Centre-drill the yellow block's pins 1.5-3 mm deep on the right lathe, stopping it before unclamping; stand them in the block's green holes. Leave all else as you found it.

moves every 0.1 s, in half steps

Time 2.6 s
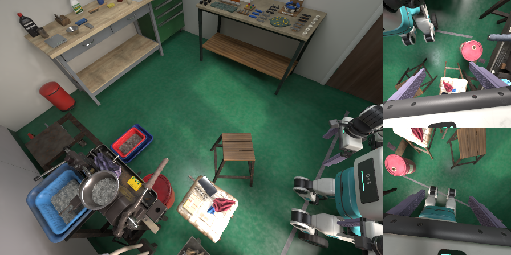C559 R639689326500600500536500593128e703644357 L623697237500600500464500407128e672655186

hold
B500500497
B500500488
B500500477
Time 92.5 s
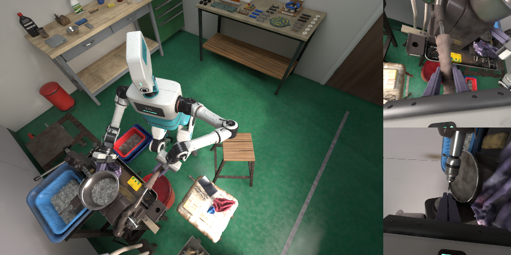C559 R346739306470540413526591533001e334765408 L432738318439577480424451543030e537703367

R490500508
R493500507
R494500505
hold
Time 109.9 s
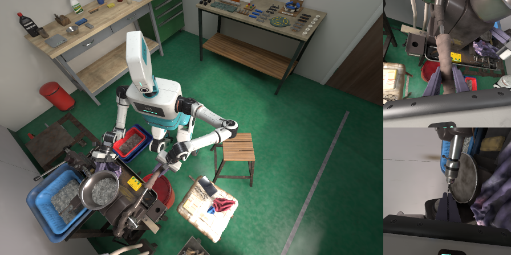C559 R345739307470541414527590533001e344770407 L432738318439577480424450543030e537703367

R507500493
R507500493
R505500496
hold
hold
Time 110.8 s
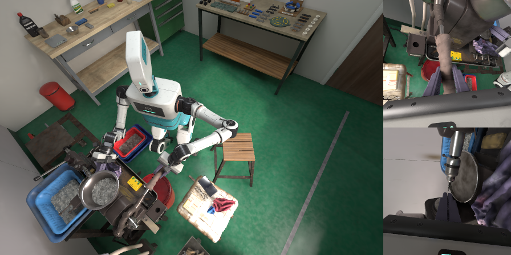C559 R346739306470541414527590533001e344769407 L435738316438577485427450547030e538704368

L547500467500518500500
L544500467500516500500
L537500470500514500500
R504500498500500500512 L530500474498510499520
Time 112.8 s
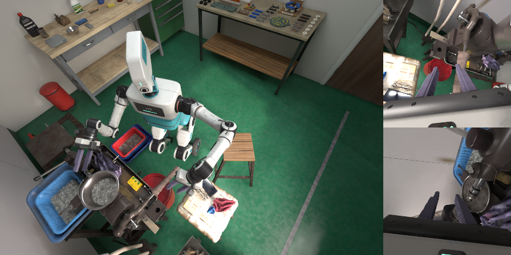C559 R329717318479535409514593533045e332762406 L459731292439578486421442521050e535702365

R404472509496474517500e435494545 L481568450514468500500
R404472509495474518500e437488546 L475576459514468500500
R404474509493474517500 L473580462514466500500
R403474511493472517500 L472580464516466501500e477506480
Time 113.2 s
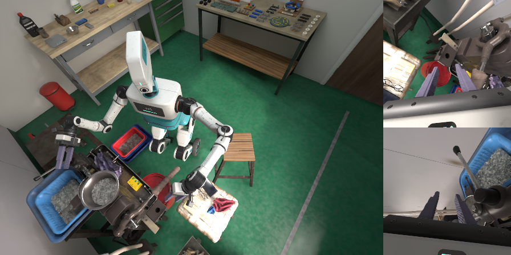C559 R307711320494530405494595530045e318759416 L453748283443580481420441493050e531705360

R404474512495472518500 L472578464516468501500
R406474511495474518500 L473576465514468500500
R408478507493474517500 L475574469514468500490
R413492499493472517500 L478564473514468500500
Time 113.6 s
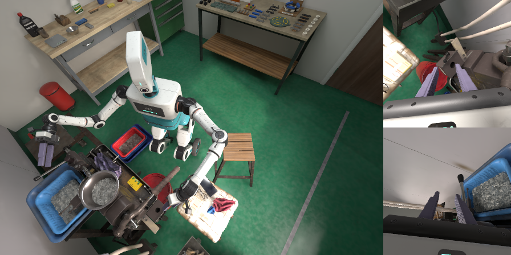C559 R286706322511525404476595522045e308750421 L447765276448582478425443466050e524707355

R422512486494472520500 L478556475516468501500
R435534470494474520500 L482546480516466501500
R449550458495476518500 L485540487514468500490
R473542455497484512500 L483534489512476501500
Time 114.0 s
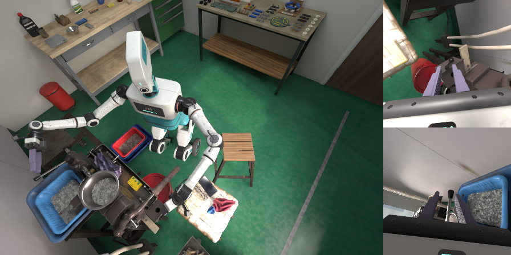C559 R273713315527523407460591511045e304739418 L443775272453585476436448443030e518709351

R494530455498494506500 L483534489507484500500
R508520457501498503500 L486530493503492499500
R510514461 L489520495
R508508474 L492510497
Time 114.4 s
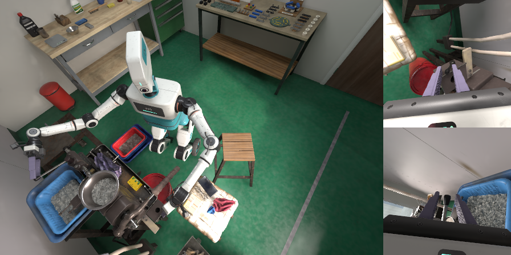C559 R274716307529523407459591510045e306734413 L441780270454585475440450438030e513711348

R506506485 L498504499500500500500
R503502492
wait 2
R500500500500500500460
R500500500500500500460
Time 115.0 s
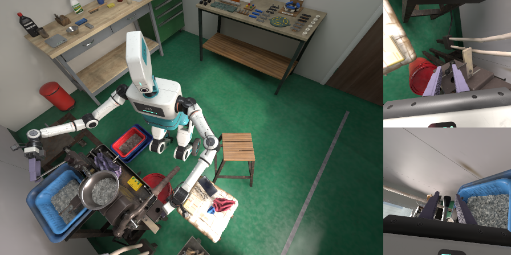C559 R275717305529523407459590510045e307733412 L440781270454585475440450438030e513711348

R500500500500500500460
hold
R500500500500500500475
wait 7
R500498500
hold
hold
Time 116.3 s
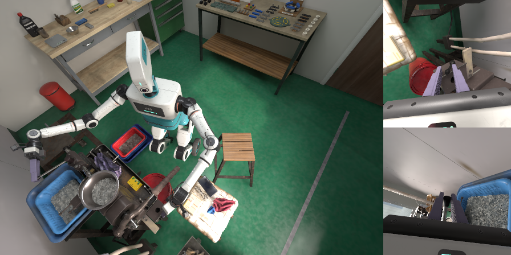C559 R275717305529524407459590510020e307733412 L440781270454585475440450438030e513711348

L495492494500500500495
L489484488
L484482482
L481482478
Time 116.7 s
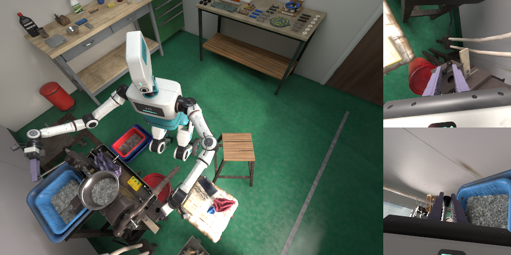C559 R275717305529524407459590510020e307733412 L439779268455586476439451438026e510711347

L476484471
R498498503501502498500 L476492474
R480498523507506497500 L478496475
R460498548513512495500 L479498474
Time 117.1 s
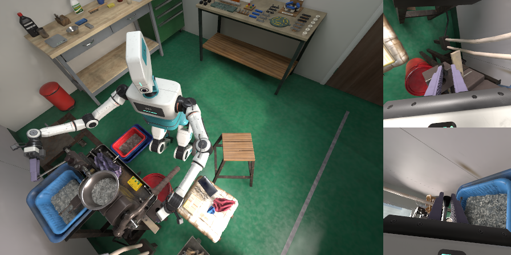C559 R273717306527525407459590513021e306734413 L434776262454586476440450438025e501711344

R452498574518516491500 L483500479
R454498589519518486500 L489502488
R466498600517518482500 L494502491
R479498605516518480500
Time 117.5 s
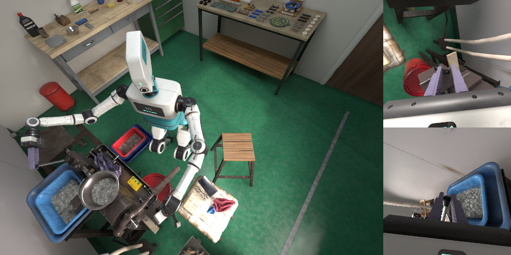C559 R263718322517536408468590530021e300736424 L432776260455586476439451438026e496712343

R496498606513518477500
R509496603509518477500
R525496602505518475500
R538496596504518473500
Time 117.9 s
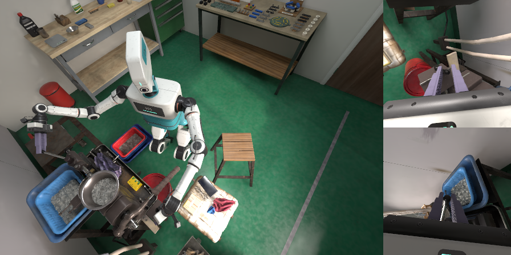C559 R263718349508543410492590542021e298745438 L432776260455586477439451438026e495712343

R552492591501518474500e517552538
R562492583495518475500e522556542
R572492571490518476500e526558547
R579492561489516478500e530554545
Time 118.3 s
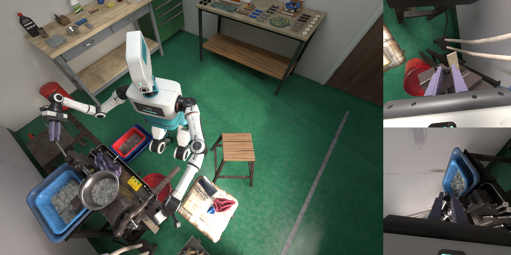C559 R274718366503542409513590541021e302757449 L432776260455586477439451438026e495712343

R576490545487514479500e530546537
R562490530489510485500e526538518
R542490517490506490500e521526502
R523490509
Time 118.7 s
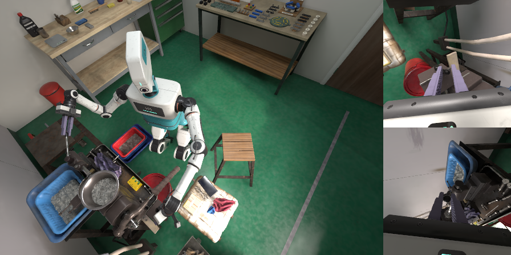C559 R289718375497536407529590533021e308766454 L432776260455586477439451438026e495712343

R515490506494502498500
R518490505492502497500
R517490504492502497500
R518490505494502498500
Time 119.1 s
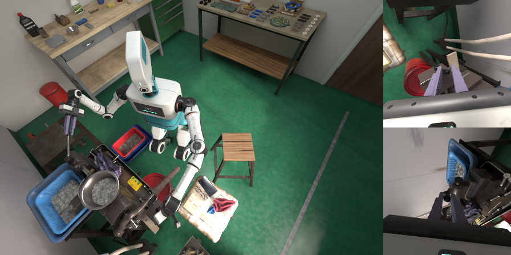C559 R292718376496533406532590530021e310768454 L432776260455586477439451438026e495712343

R519492504494504498500
R521492505494502498500
R522492503494500498500
R521494502496500499500
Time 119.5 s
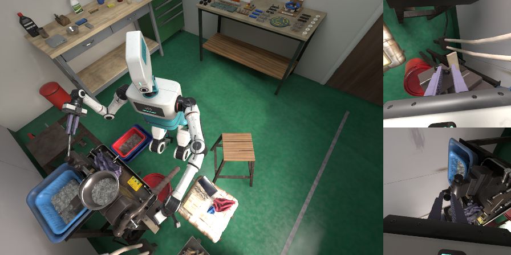C559 R296717377494530405536590526021e312770453 L432776260455586477439451438026e495712343

R516494501496500499500
R512494501
hold
hold
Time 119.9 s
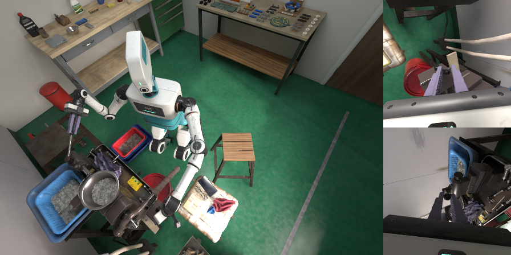C559 R298717377493529405537590525021e313771453 L432776260455586477439451438026e495712343

R503496499
hold
hold
R489496498499498504500
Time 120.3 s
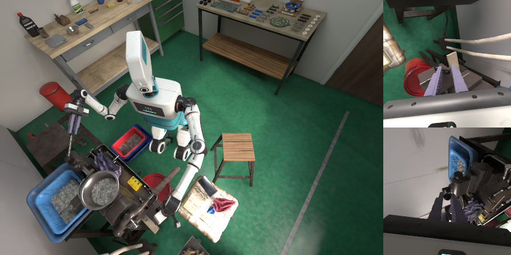C559 R298717377493529405537590525020e313771453 L432776260455586477439451438026e495712343

R475496495503494507500
R462496491506492509500
R453496487508492510500
R438496477508488513500 L499500497
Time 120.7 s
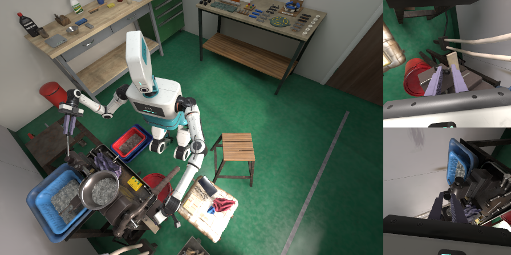C559 R291717376498534406530590532021e308766454 L432776260455586477439451438026e495712343

R424496465510486517500 L503500502
R420496450510484521500 L509498511
R424496438506482523500 L518498520
R431496427502482526500 L522502525
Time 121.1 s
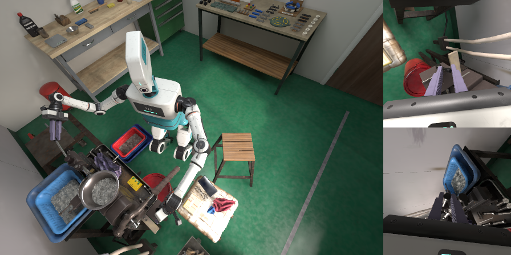C559 R275717367505541409515590541021e299753453 L433776261454585475440450438025e501711344

R440496418501484527500 L525510527
R452496411498484528500e485452444 L525516527
R463496405494484527500 L523522523
R478496398490482525500 L519522522
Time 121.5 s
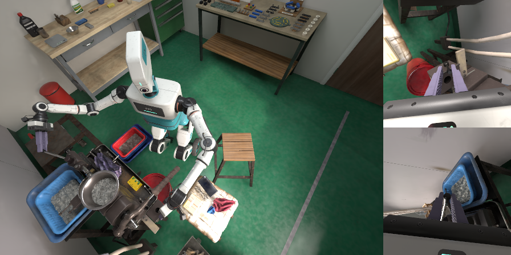C559 R263717348511543410492590542021e295741442 L438777267454585474440449438025e510711347

R489496396488482525500 L517522521
R504496394484482523500 L513518513
R518494396481484521500 L507510507500500500515
R533494399479484517500 L504506505
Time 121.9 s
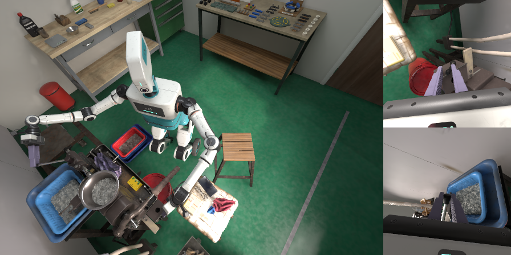C559 R264717323519536409469590529021e299734425 L441781270454585474440449438025e514712349

R544494404477484516500
R547494421478484511500
R542496439481488506519
R523498463
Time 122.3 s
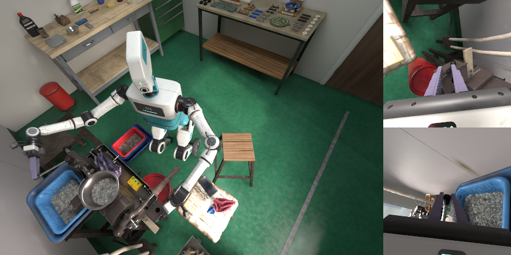C559 R274717307529525408459590512021e304733415 L441781270454585474440449438025e514712349

R505498482
hold
hold
hold
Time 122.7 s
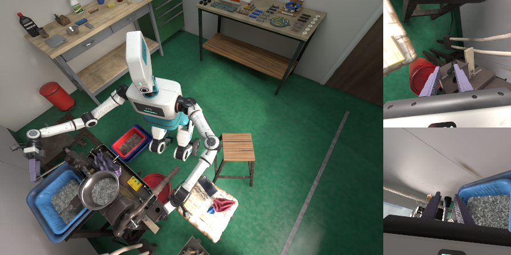C559 R275717304528523407458590510040e305733414 L441782271454585475440449438040e514712349

hold
hold
hold
hold
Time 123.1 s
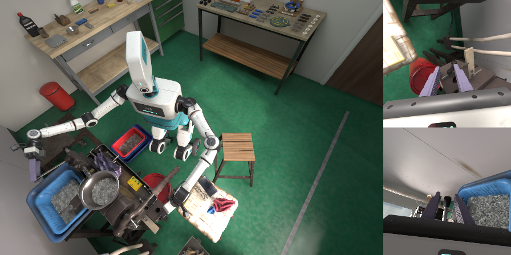C559 R275717304528523407459590510040e305733414 L441782271454585475440449438040e514712349

hold
hold
hold
R497498512 L505488503497506501500
R492494529 L510474507493514500500
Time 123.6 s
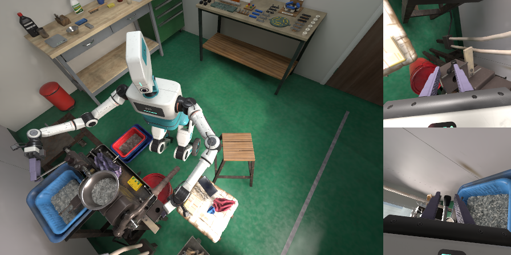C559 R274717306528524407459590510040e305733415 L442780271453585475438448441040e515712349

R490486544 L516458508488522499500
R491480552501504498500 L520446514487528498530
R512466554504514491500 L524438519486530500500e533478520
R537454549505520486480 L526436522486532500500
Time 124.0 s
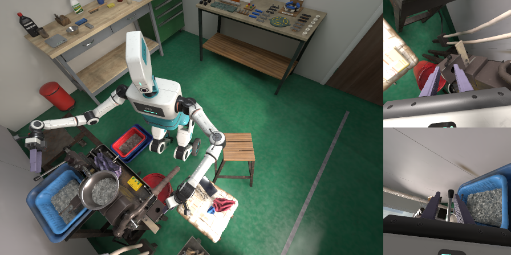C559 R275710317522524406464592515040e302739422 L446768275449582476427444462043e521709353

R557460537504524483500 L528432526486532500500
R569474523505526482500 L526428530486532500500
R581494509505526482500 L525424534484532499500
R589510498505526482500 L527424535484530499500
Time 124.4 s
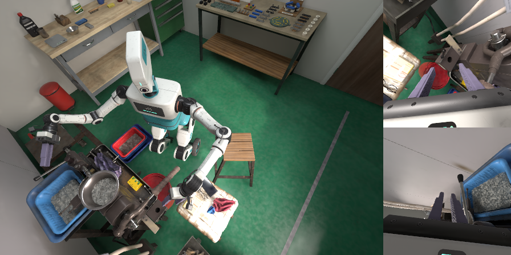C559 R289706322507526404478595524020e303748429 L451754281444580479421441485070e529706358

R594522489505524482500 L527424535486530500500
R597526489505524482500 L527424535486532500500
R597526489505526482500 L526426537486532500500
R596526488505526482500 L523428540487532498500
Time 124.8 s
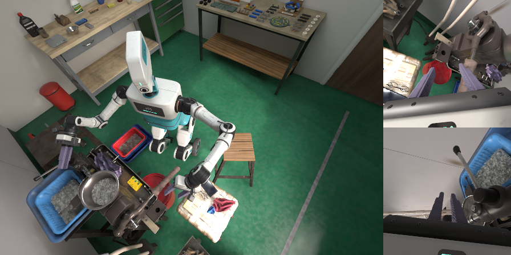C559 R313712319490531405498595531020e309755424 L458735290440578484420441515070e534703363

R593524488505526482500 L515440549487530498500
R592526490505526482500 L503456560486530500485
R592528490507524483500 L488478571486530500500
R588532488506524485494 L475498572487528498500
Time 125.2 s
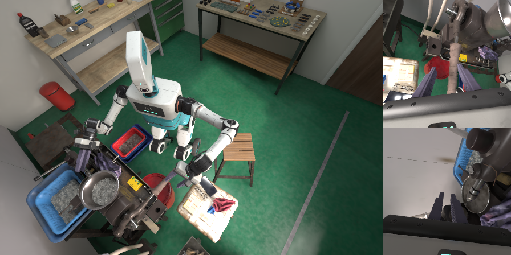C559 R334719317476537410517593533020e322757410 L457727304437577489426445539055e538703368

R576544484503520488500 L466520550490524500500
R563556478502514489500e547518481 L464536521493518500500e500504500
R546570471502508494500e532526500 L462542503493516500500
R530572470502504497500e523532513 L464540500493514500500
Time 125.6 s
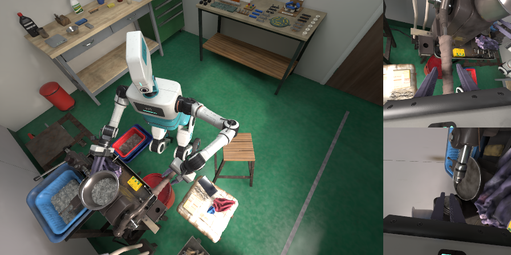C559 R346730313470540413526591532014e333761405 L450733309436577492432449552055e539704368

R514554473501500498500 L472532498496510499500
R500530478 L482518498497508501500
R492516483 L493510500
R492508487
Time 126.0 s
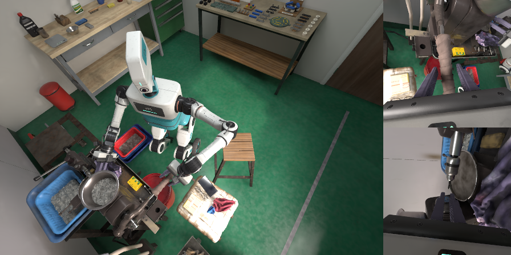C559 R347739307470540414527590533014e335765407 L446738308436577495435450557055e538705366

R494504491
R496502495
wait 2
R500500500500500500486 L500500500500500500460
L500500500500500500460
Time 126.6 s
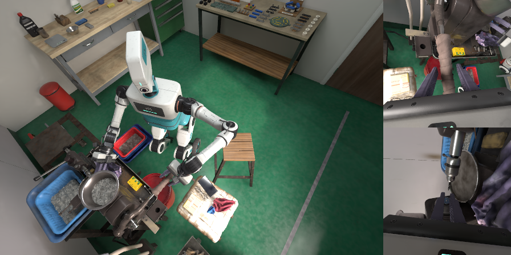C559 R346739306470540414527590533014e335765407 L446738308436577494435450557055e538705367

L500500500500500500460
hold
L500500500500500500460
L498500499500500500470
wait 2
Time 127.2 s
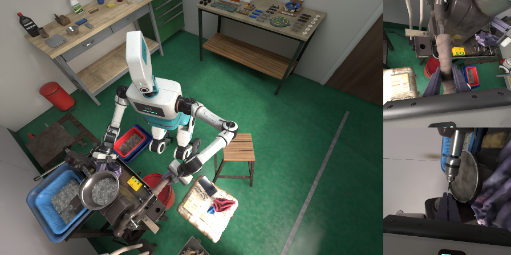C559 R346739306470540414527591533001e335765407 L446738308436577494435450557030e538705367

hold
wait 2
L490500508500494500500
L477500516500490500500
L465500527502484501500
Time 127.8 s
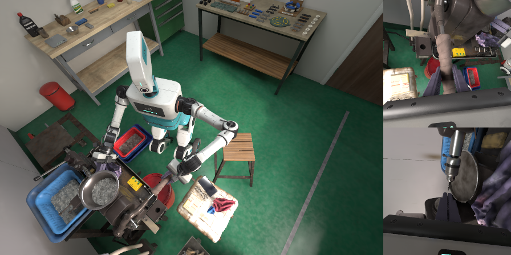C559 R346739306470540414527590533001e335765407 L445738309436577492434451556030e538705367

L453500533502480501500
L454500532502482501500
L458500527503484499500
L464500521503486499500
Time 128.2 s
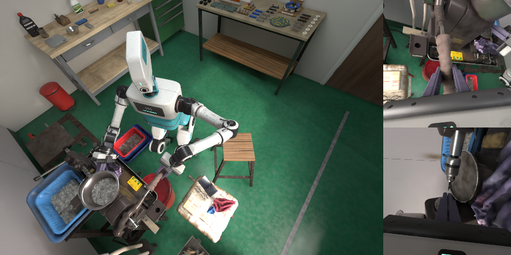C559 R346739306470540414527590533001e335765407 L435738316438577483426451546030e538704368

L473500515503490499500
R496500502 L484500509502494501500
R495500504 L493500503502498501530
R491500506
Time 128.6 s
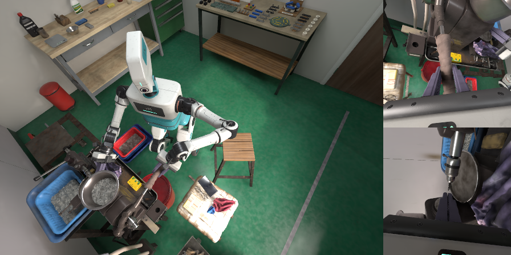C559 R346739307470540414527590533001e334765408 L432738318439576480424451543030e537703367

R490500508
R493500507
R495500504
hold
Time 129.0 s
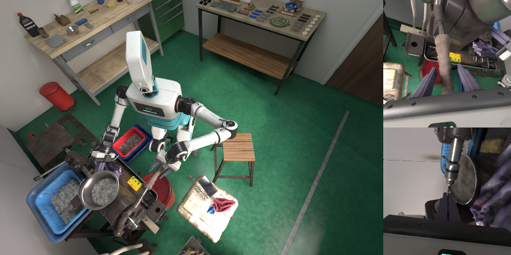C559 R344739308470540414527590533001e333765409 L431738318439576480424450542060e537703367

hold
hold
R499500502502506501500
R499498504504512505500
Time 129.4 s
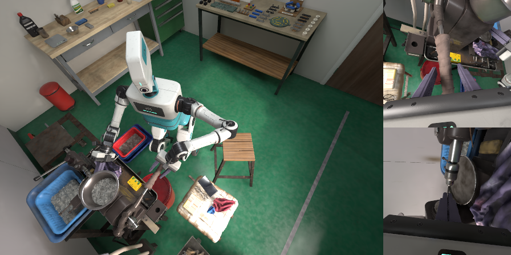C559 R344739308469541414527590533001e334765408 L431738318439576480424450542060e537703367

R499498504505514506500
R501498503505518506500 L502498501
R502498504504520508500 L508490503
R503498507506522509500e520478470 L517480504
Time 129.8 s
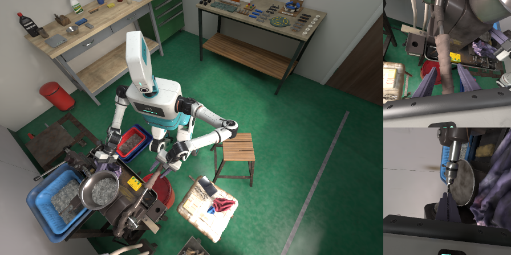C559 R344739309453542422527591533001e338763403 L433737319439576480424450542060e538703367

R501498506509526508500 L527468506
R503496507509524508500 L533460508501500498520
R508494513504512508500 L535454509
R515492517504500505500 L532448510500502500500e512486518
